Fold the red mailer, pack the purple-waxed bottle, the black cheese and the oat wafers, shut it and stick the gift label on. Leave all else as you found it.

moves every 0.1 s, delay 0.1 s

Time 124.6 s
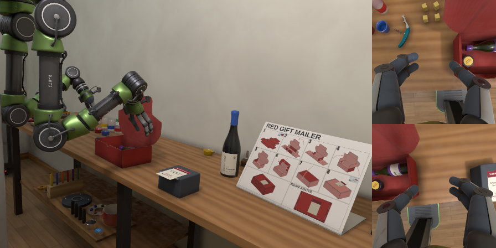C510 R456563551531590531570500429061t500461645i512538647m488539647e387558486 L381564629532588534567505426061t500539646i512461647m488461646e311558561

L496499496494495499500
hold
hold
hold
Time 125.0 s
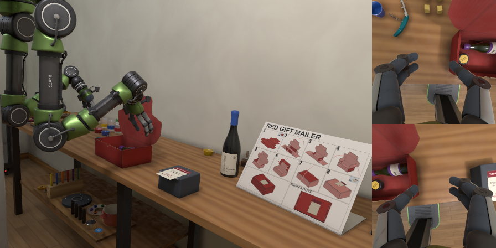C510 R456563551531590531570500429061t500461645i512538647m488539647e387558486 L380564628531590531570500429061t500539646i512461647m488461646e311558561

hold
B500497500
B500492500
B500486500
B500481500
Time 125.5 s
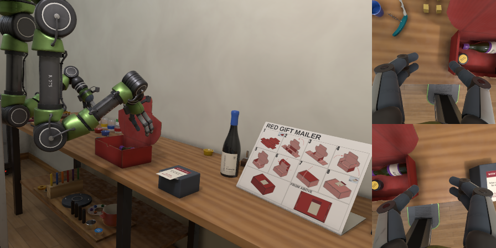C510 R457563549531590531570500429061t500461645i512538647m488539647e388558483 L382564626532590531570500429061t500539646i512461647m488461646e313558558

B500475500
B500469500
B501464500
B501459500
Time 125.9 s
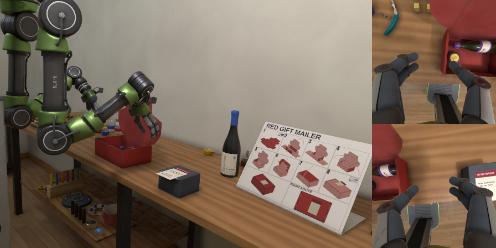C510 R465563541531590531570500429061t500461645i512538647m488539647e394558477 L389564618532590531570500428061t500539646i512461647m488461646e319558552

B500455500
B500450500
B501446500
B501441500
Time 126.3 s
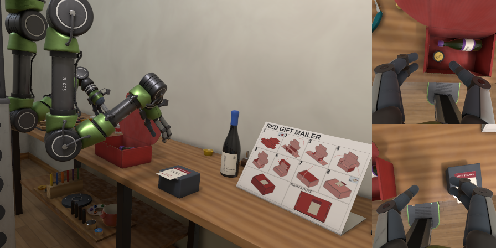C510 R478563527531590531570500429061t500461645i512538647m488539647e407558464 L402564604532590531570500429061t500539646i512461647m488461646e331558539

B500438500
B500435500
B501432501
B501430501
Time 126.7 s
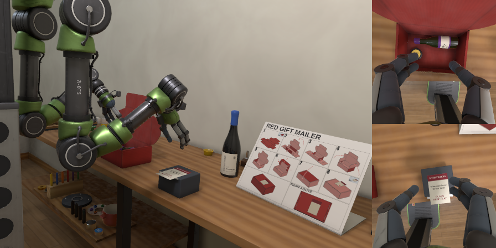C510 R496563508531590531570500429061t500461645i512538647m488539647e425558445 L421564585531590531570500429061t500539646i512461647m488461646e349558520

B501428500
B500426500
B500425500
B500424500
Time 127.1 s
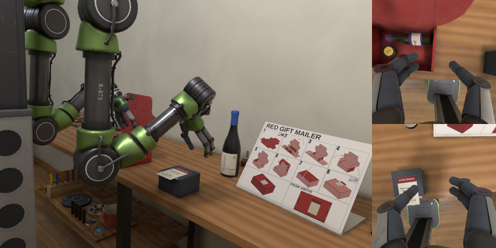C510 R517563486531590531570500429061t500461645i512538647m488539647e445558424 L441564563531590531570500429061t500539646i512461647m488461646e370558499

L499499499 B501424500
B501424500
B501425500
B501426500
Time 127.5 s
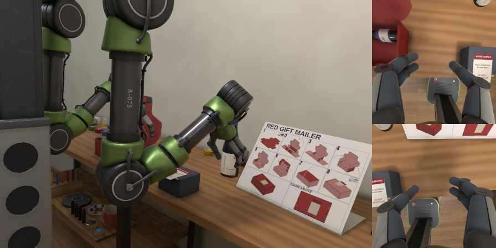C510 R539563463531590531570500429061t500461645i512538647m488539647e467558401 L463564540531590531570500429061t500539646i512461647m488461646e391558475

B501427500
B500429500
B500432500
B501435500
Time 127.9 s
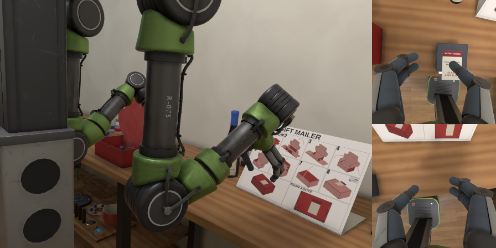C510 R563563438531590531570500429061t500461645i512538647m488539647e493558373 L487564515531590531570500429061t500539646i512461647m488461646e417558448

B501438500
B500441501
B500445501
B501449500
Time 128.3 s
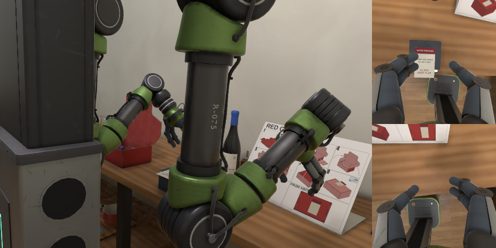C510 R580564420531590531570500429061t500461645i512538647m488539647e510558355 L504564497531590531570500429061t500539646i512461647m488461646e435558430

B501453500
B500458500
B500463500
B500469500
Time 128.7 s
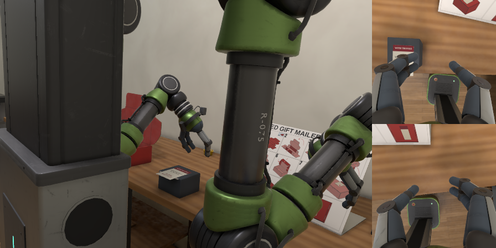C510 R591564408531590531570500429061t500461645i512538647m488539647e520558345 L515564485531590531570500429061t500539646i512461647m488461646e445558420

B500474500
B500480500
B500485500
B500491500
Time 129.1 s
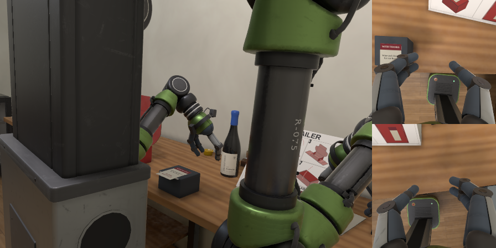C510 R598563400531590531570500429061t500461645i512538647m488539647e529558335 L522564477531590531570500429061t500539646i512461647m488461646e453558410

hold
hold
hold
hold
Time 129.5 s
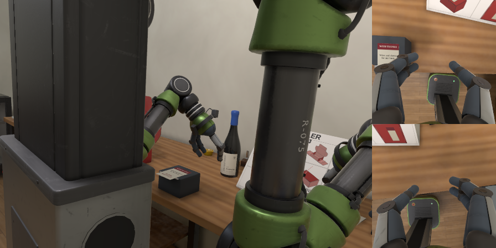C510 R599563400531590531570500429061t500461645i512538647m488539647e530558335 L523564477531590531570500429061t500539646i512461647m488461646e454558410

hold
hold
R523508494498513504500t500495500i500505500m500505500
R545516489496526508500t500487500i500514500m500513500
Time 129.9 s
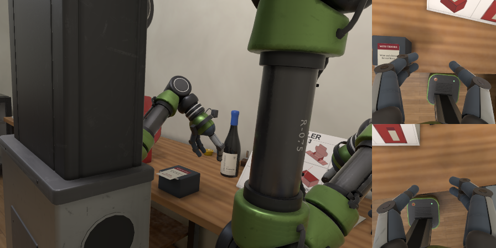C510 R599564400531590531570500429061t500460645i512538647m488539647e530558335 L523564477531590531570500429061t500539646i512461647m488461646e454558410

R564523484494537511500t500479500i500521500m500521500
R571524480494541511500t500478501i500523500m500523500
R573523476495543511500t500482500i500521499m500521499
R572521472496544511500t500487499
